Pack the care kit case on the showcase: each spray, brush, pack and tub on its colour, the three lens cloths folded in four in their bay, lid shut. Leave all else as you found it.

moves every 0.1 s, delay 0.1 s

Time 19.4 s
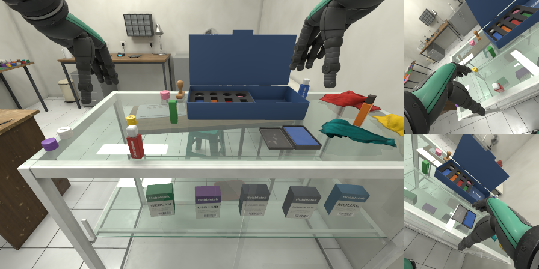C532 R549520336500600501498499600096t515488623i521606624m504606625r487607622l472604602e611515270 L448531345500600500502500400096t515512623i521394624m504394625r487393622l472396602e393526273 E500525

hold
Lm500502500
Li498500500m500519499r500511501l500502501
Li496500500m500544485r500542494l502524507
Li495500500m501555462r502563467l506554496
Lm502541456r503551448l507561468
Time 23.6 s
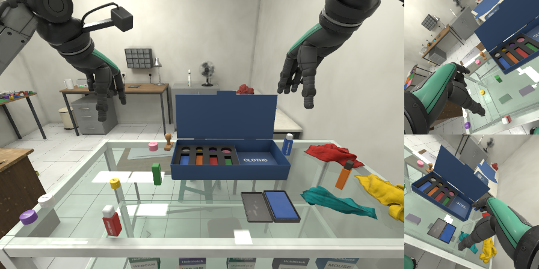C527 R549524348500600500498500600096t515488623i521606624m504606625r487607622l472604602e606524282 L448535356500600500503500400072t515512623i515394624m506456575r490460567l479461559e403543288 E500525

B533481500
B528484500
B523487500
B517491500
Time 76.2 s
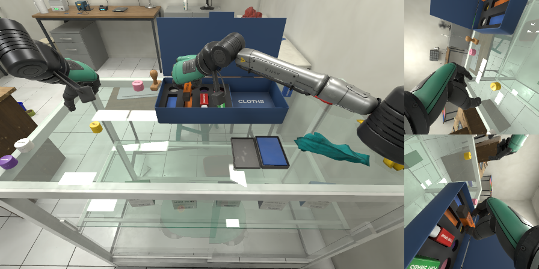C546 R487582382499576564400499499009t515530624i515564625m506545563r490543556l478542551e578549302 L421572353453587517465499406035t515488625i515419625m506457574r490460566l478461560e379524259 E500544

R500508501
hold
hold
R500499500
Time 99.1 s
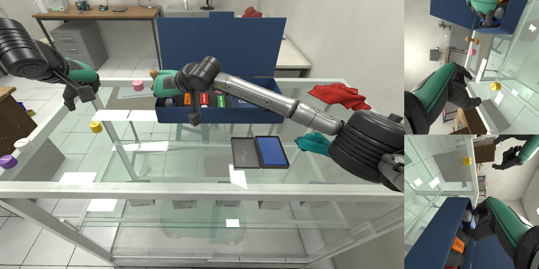C546 R473586378494572569400492500015t515526624i515567626m507545563r490543556l478542551e571558301 L421572353453587517465499406035t515488625i515419625m506457574r490460566l478461560e379524259 E500544

R500506499
R500506499500500501500
R500506500
R500504500
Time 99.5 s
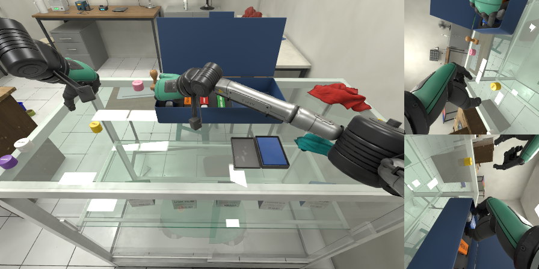C546 R473588378492572569401490500015t514526624i515567626m507545563r490543556l478542551e571560301 L421572353453587517465499406035t515488625i515419625m506457574r490460566l478461560e379524259 E500544

R500503500
hold
hold
Rt504514497
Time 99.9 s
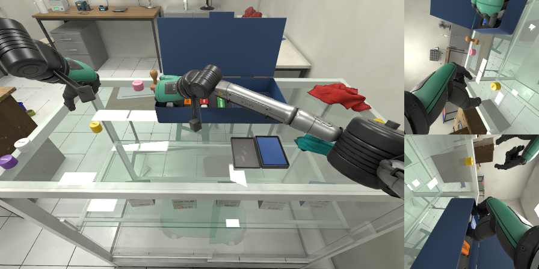C546 R473589378492571569401490500015t512526624i515567626m507545563r490543556l478542551e571560301 L421572353453587517465499406035t515488625i515419625m506457574r490460566l478461560e379524259 E500544

hold
hold
hold
Rt499492500i500499500l501500500
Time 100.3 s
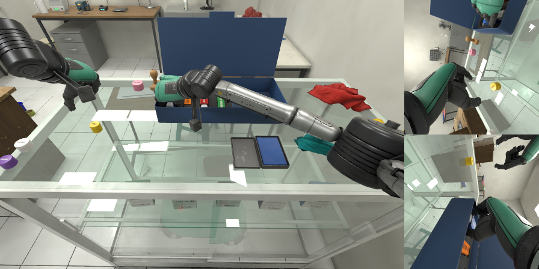C546 R473589378492571570401490500016t512525624i515567626m507545563r490543556l478542551e571560301 L421572353453587517465499406035t515488625i515419625m506457574r490460566l478461560e379524259 E500544

Rt499490500i500500501
Rt499489500i500499500
Rt499488500i500500499
Rt500489499i500500499
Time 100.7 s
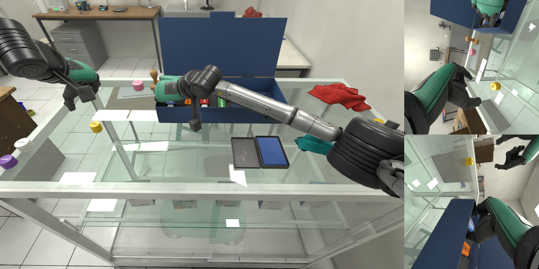C546 R473589378492572569401490499025t510516624i515567626m507545563r490543556l479542551e571560301 L421572353453587517465499406035t515488625i515419625m506457574r490460566l478461560e379524259 E500544

Rt501492500
Rt502500500
Rt503508501
Rt504510501
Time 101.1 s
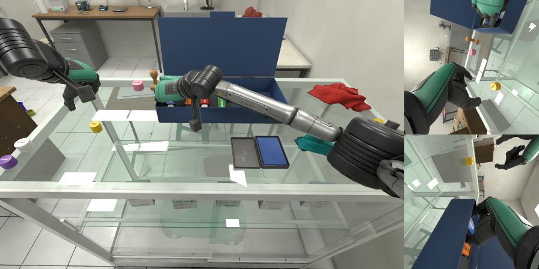C546 R473589378492572569401490500030t509511623i515568625m507545563r490543556l479542551e571560301 L421572353453587517465499406035t515488625i515419625m506457574r490460566l478461560e379524259 E500544

Rt504511500
Rt505512500
Rt505510499
hold
